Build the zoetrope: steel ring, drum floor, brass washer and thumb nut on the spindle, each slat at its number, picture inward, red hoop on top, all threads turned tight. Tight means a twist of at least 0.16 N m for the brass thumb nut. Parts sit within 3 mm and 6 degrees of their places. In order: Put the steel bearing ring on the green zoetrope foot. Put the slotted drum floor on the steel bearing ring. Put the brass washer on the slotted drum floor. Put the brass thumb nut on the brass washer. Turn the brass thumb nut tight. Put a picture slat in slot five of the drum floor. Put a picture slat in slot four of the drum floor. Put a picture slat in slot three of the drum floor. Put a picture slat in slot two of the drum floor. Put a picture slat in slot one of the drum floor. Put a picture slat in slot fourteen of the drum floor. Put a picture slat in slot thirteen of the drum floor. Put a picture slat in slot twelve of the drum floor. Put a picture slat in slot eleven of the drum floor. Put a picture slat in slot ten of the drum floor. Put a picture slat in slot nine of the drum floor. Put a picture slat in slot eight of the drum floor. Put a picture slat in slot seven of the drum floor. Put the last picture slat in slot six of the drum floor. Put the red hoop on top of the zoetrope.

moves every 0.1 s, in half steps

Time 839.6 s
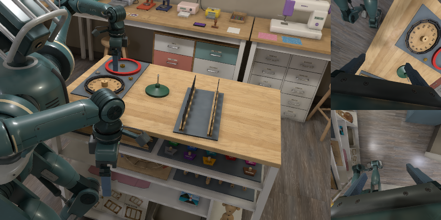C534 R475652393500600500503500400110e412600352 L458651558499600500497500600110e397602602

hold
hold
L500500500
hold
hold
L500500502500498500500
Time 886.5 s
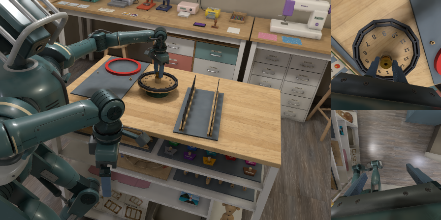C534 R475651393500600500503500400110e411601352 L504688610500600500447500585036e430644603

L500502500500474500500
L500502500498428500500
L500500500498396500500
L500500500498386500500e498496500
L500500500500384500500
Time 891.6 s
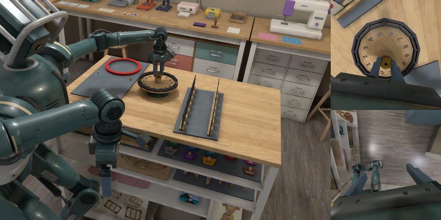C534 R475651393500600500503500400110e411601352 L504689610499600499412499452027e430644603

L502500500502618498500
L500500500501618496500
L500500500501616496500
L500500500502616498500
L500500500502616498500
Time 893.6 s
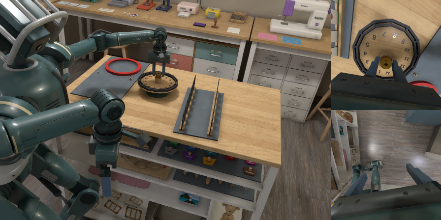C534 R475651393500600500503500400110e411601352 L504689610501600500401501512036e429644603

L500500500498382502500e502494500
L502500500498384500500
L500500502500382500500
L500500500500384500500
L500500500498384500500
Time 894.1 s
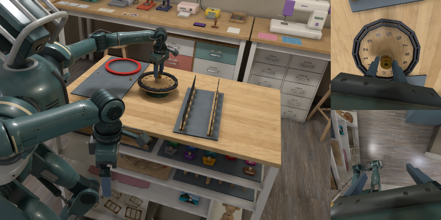C534 R475651393500600500503500400110e411601352 L504689610500600500454500411036e430644603

L500500500498384500500
L500500500498384500500
L500500500498384500500
L498500500498384500500
L498500500498384502500
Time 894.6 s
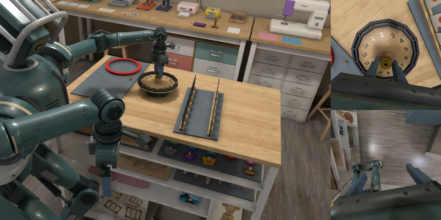C534 R475651393500600500503500400110e411601352 L504689610501600499557499418036e429645603

L500500500498384502500
L502500500498382500500
L500500500500382500500
L500500500500384502500
L500500500498382500500e498498500
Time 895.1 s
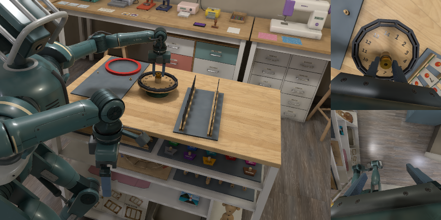C534 R475651393500600500503500400110e411601352 L504689610500600500599500513036e430646603

L500500500498384500500
L500500500498384500500
L500502498498392500500
L500500500498432500500
L500500500500476500464
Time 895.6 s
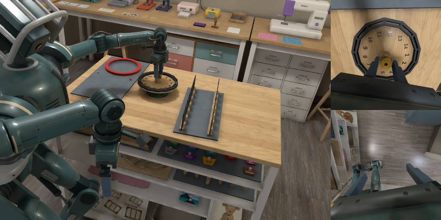C534 R475651393500600500503500400110e411600352 L504689610500600500548500588036e430646603

L500500500
L500500500
hold
L500500500500508500500
L500500500500548500500
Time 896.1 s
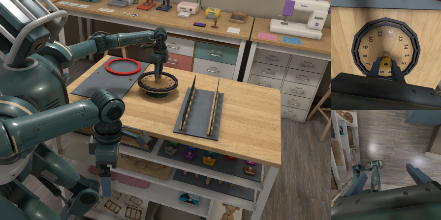C534 R475651393500600500503500400110e411600352 L504689610501600500548500587029e430646603

L500500500502592500500
L500500500502612500500
L500500502502616500500
L500500502502616500500
L500500502502618498500
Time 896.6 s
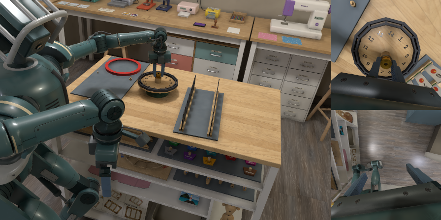C534 R475651393500600500503500400110e411600352 L504689610500600499600500508029e430646602

L500500502502616498500
L500500502504618497500
L500500502502618498500
L500500502502618498500
L502500502502616498500e496490503
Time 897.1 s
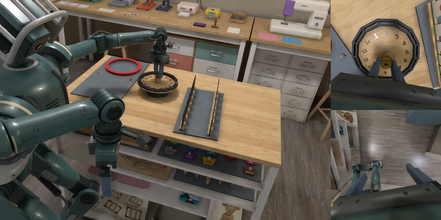C534 R475651393500600500503500400110e411600352 L504689610500600500553500415029e430646603

L502500502502616498500
L502500502502618498500
L502500502502616498500
L502500502502616498500
L502500500502616498500
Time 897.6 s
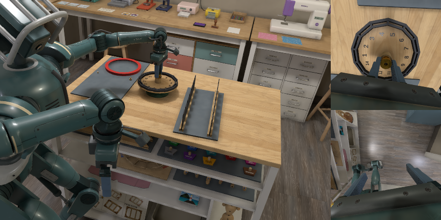C534 R475651393500600500503500400110e411600352 L504689610500600499449499414029e430644603

L502500500504616497500
L502500500504616497500
L502500500502616498500
L502500500502616498500
L502500500502616498500
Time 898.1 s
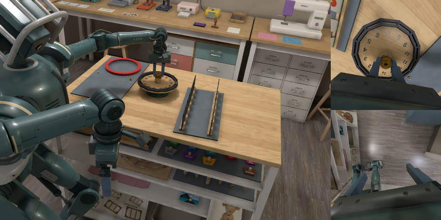C534 R475651393500600500503500400110e411600352 L504689610499600500400499505029e430644603

L502500500502618498500
L500500500502618498500
L500500500500610498500
L500500500500568500500
hold
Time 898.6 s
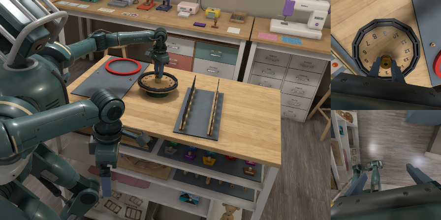C534 R475651393500600500503500400110e411600352 L504689610500600500446500584029e430644603

hold
hold
L500500500500500500510
L500500500500500500507
hold
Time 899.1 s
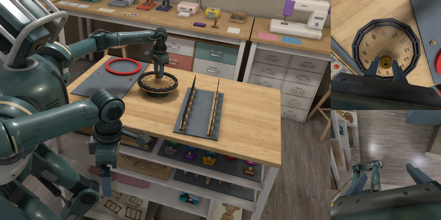C534 R475651393500600500503500400110e411600352 L504689610500600500447500585036e430644603

hold
L500500500500474500500
L500500500498428500500
L500500500498396500500
L500500500498386500500e498492502
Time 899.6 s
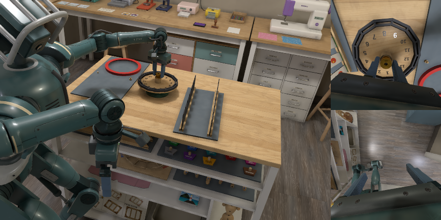C534 R475651393500600500503500400110e411600352 L504689610500600499415500553036e430644603

L500500500500382500500
L500498500500384500500
L500500500498384500500
L500500500498382500500
L500500500498384500500
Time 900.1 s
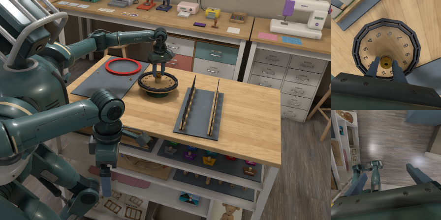C534 R475651393500600500503500400110e411601352 L504689610500600500421500439036e430644603

L500500500498386500500
L500500500498384500500
L500500500498384500500
L500500500498384500500
L500500500500384502500
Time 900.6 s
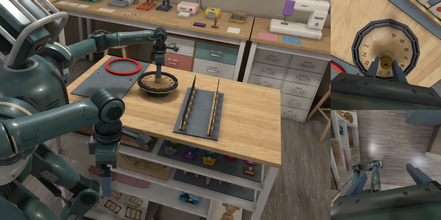C534 R475651393500600500503500400110e411601352 L504689610501600499506499400036e429645603

L500500500500384502500
L500500500498382500500
L500500500498384500500
L500500500498384500500
L500500500498384500500
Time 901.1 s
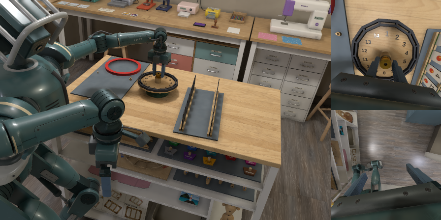C534 R475651393500600500503500400110e411601352 L504689610500600500595499470036e430646603

L500500500498386500500
L500500500498386502500
L500500500498384502500
L500500500500382500500e498498500
L500500500500382500500
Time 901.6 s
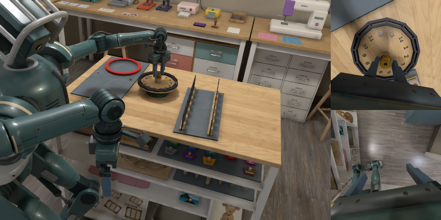C534 R475651393500600500503500400110e411600352 L504689610500600500571500571036e430646603

L500502500498410500500
L500502500498456500500
L500500500500488500464
hold
hold
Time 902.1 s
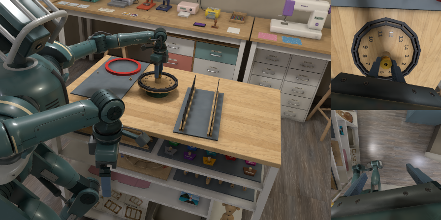C534 R475651393500600500503500400110e411600352 L504689610500600500546500589029e430646603

hold
L500500500500526500500
L500500500500574500500
L500500500502606500500
L500500502502614500500
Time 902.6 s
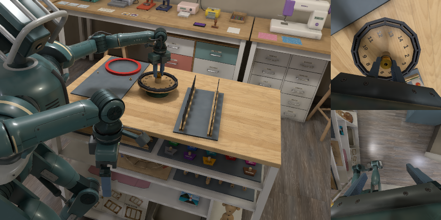C534 R475651393500600500503500400110e411600352 L504689610500600499587501549029e430646603

L500500502502614500500
L500500502502616498500
L500500502502618498500
L502500502502616498500
L502500502502616498500
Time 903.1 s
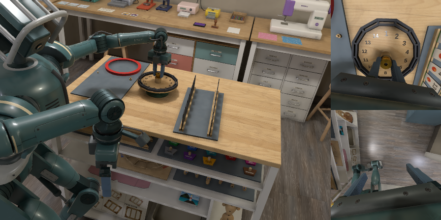C534 R475651393500600500503500400110e411600352 L504689610499600499590501455029e430646602

L502500502501618496500
L502500502501618496500
L502500502501616496500e495488505
L502500502502614498500
L502500502502616498500
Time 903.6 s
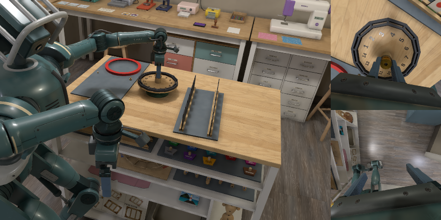C534 R475651393500600500503500400110e411601352 L504689610499600500491500400029e430644603

L502500502500618498500
L502500502502616498500
L502500500502616498500
L502500500502616498500
L502500500502618498500
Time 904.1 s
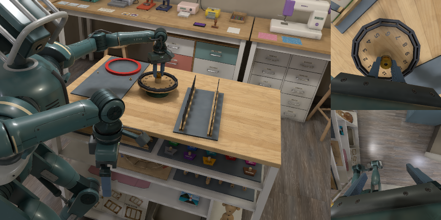C534 R475651393500600500503500400110e411601352 L504689610500600499407499462029e430644603

L502500500502616498500
L502500500502618498500
L502500500502618498500
L502500500502616498500
L502500500501618496500
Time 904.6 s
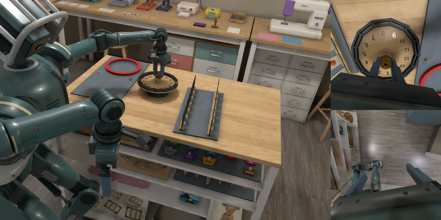C534 R475651393500600500503500400110e411601352 L504689610499600500424499565029e430644603

L502500500499592496500
L502500500500544498500
hold
hold
L500498500500498498510
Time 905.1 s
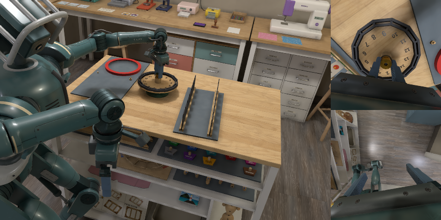C534 R475651393500600500503500400110e411601352 L504689610500600500447500585029e430644603

L500498500500498498507
L500500500
hold
L500502500500492500500
L500500500498452500500
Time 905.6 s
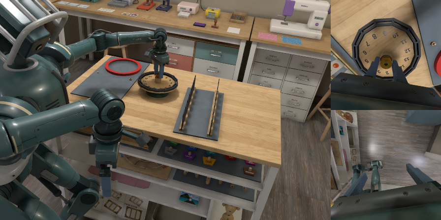C534 R475651393500600500503500400110e411601352 L504689610501600500441500581036e429644603

L500500500498408500500
L500500500498388502500
L500500500498384502500
L500500500498382500500e496498501
L498500500500382500500
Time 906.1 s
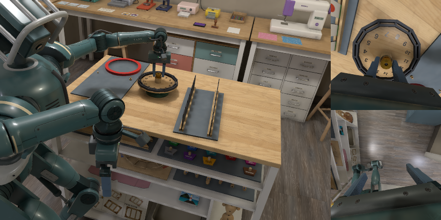C534 R475651393500600500503500400110e411600352 L504689610500600500401500489036e430644603

L498500500500384500500
L500500500498384500500
L500500500498384500500
L500500500498384500500
L500500500498384500500
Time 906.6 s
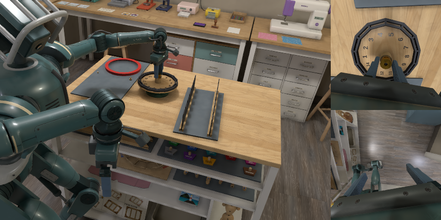C534 R475651393500600500503500400110e411600352 L504689610500600500463500407036e429645603

L500500500498382500500
L500500500498384500500
L500500500498384500500e500494502
L500500500498384502500
L500498500498384502500
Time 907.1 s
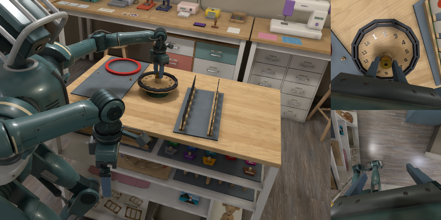C534 R475651393500600500503500400110e411601352 L504689610500600499565499424036e429645603

L500500500500384500500
L500502500500382500500
L500500500498384500500
L500500500498386500500
L500500500498384500500
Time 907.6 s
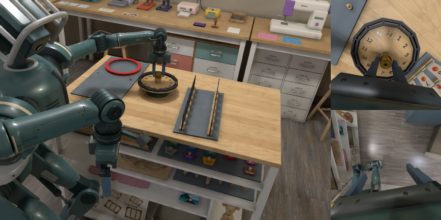C534 R475651393500600500503500400110e411601352 L504689610501600500597499524036e429646603

L500500500498384500500
L500500500498384502500
L500500500498390502500
L500500500500432500500
L500500500500476500464
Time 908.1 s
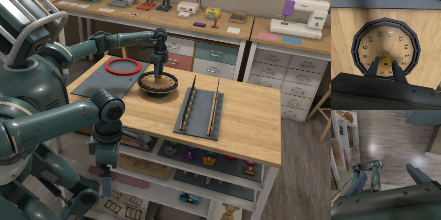C534 R475651393500600500503500400110e411601352 L504689610500600500547500588036e430646603

hold
hold
hold
L500500500500508500500
L500500500500544500500
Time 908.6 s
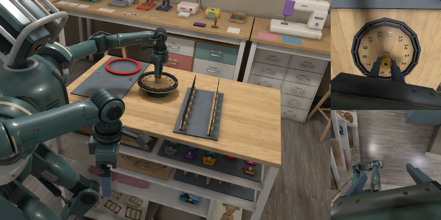C534 R475651393500600500503500400110e411601352 L504689610500600500552500585027e430646603

L500502500500584500500
L500502500502604498500
L500502500502608498500
L500502500502608500500
L500502500502606498500
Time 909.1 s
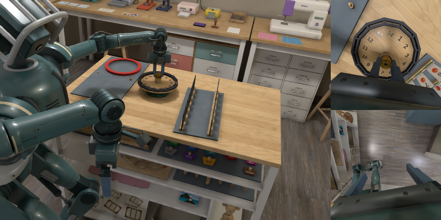C534 R475651393500600500503500400110e411601352 L504689610500600499600500506027e430646603

L500502500502608498500e496494503
L500504500502610498500
L500504500502608498500
L500504500502608498500
L500504500502608498500
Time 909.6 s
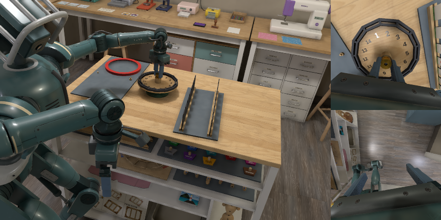C534 R475651393500600500503500400110e411601352 L504689610499600500557500418027e430645603

L500504500502608498500
L500504500502608498500
L500504500502608498500
L500506500502608498500
L502506500502608500500
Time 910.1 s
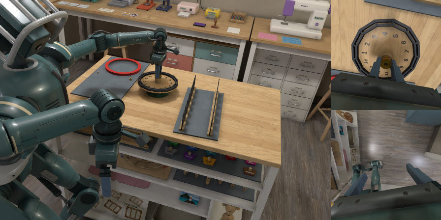C534 R475651393500600500503500400110e411601352 L504689610500600500471500404027e429645603

L502506500502608500500
L500506500502610500500
L500506500502610500500
L502506500502600498500e498492502
L502506500502562498500
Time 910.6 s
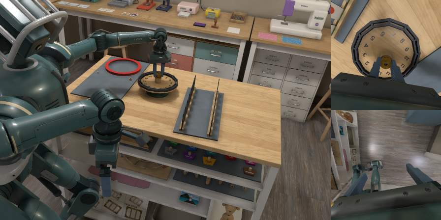C534 R475651393500600500503500400110e411600352 L504690610500600499403499478027e430644603

L502506500502522498500
hold
hold
L502506500502540498500
L502506500502572498500
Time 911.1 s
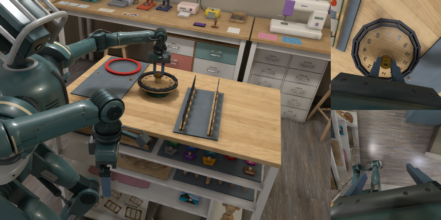C534 R475651393500600500503500400110e411600352 L504690610500600499400500493027e430644603

L502506500502554498500
hold
hold
hold
L502506500502542498500
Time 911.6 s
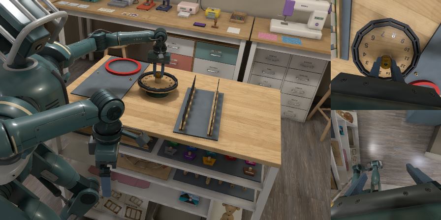C534 R475651393500600500503500400110e411600352 L504690610500600500401500516027e430644603

L502506500502574498500
L500506498500558500500
L500506498500524500500
hold
hold
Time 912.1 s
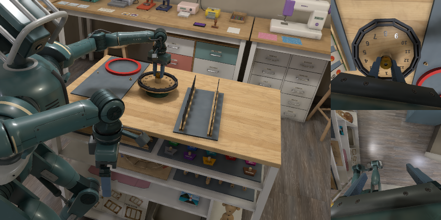C534 R475651393500600500503500400110e411600352 L504690610500600500413500549029e429644603

L502504500500502500513
hold
hold
hold
L498492500
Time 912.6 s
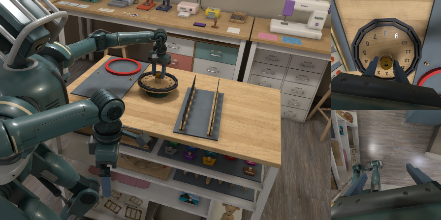C534 R475651393500600500503500400110e411600352 L504690610500600500413500549042e429644603

L498480500
L500462500
L502444500
L500440500
L498452500
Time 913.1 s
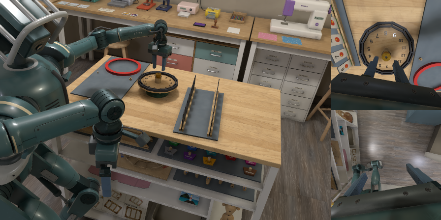C534 R475651393500600500503500400110e411600352 L504678610501600500413501549042e431641603

L498472500
hold
hold
hold
hold
B501499501
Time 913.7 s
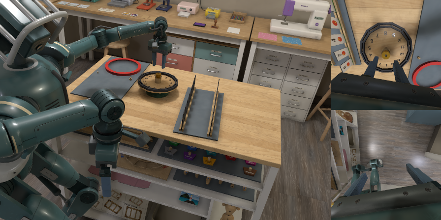C534 R475651393500600500503500400110e411600352 L504676610501600500413500549042e431640602

B507496504
B519491509
B533485515
B545480520
B552477523
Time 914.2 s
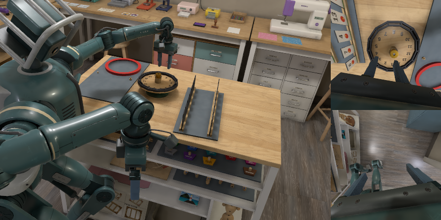C534 R495651391500600500508500400110e430600348 L513676609501600500411501545042e439640599

L502500500 B553477524
B551478524
B544480521
L500500500 B534484516
B523490510
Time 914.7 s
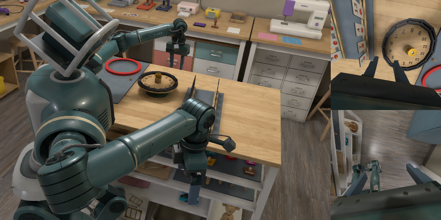C534 R526652390500600500516500401110e466600342 L527676609500600500407500538042e455640592

B510496505
B507496504
B516490508
B530481514
B542475520
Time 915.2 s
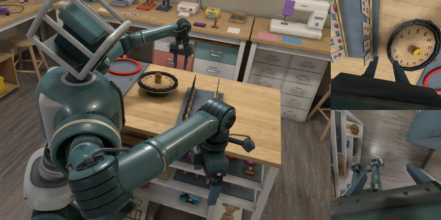C534 R539651389500600499520499402110e480600340 L532676608501600500406501534042e461640590

B549471523
B551470524
B548471523
B542475520
B534480516
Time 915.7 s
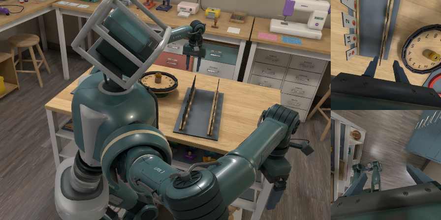C534 R573652389500600500528500404110e518600334 L548676606500600500404500526042e478640582

B522487511
B510494505
hold
hold
hold
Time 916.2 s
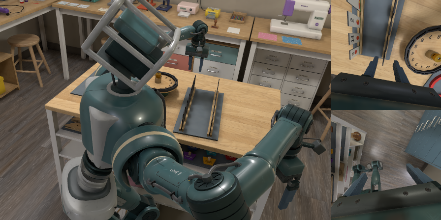C534 R578651389500600500529500404110e527600333 L550676606501600500403500525042e482640580

hold
hold
hold
L502500490500488500478
L507502477500470500500
L512504458500446500500
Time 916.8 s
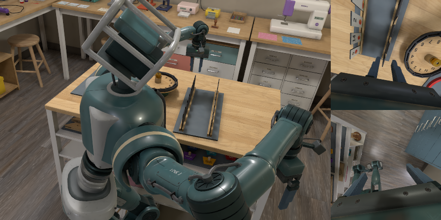C534 R578651389500600500529500404110e527600333 L551676604500600500401500515027e482640580

L515506441498424500500
L518506431498410500500
L520506422498398500500
L522506420498396500500
L522506420498396500500
